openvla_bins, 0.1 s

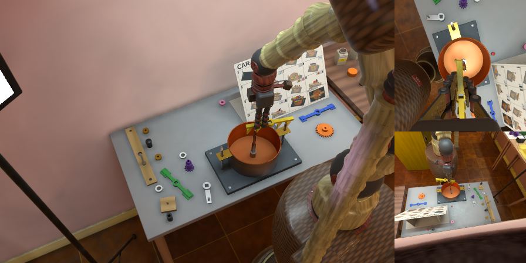R 220 -35 1281, 8 61 79, -17 -77 61, 12. Camera 2067, -7 -61 -79

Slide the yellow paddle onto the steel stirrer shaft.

119 134 129 128 120 117 6
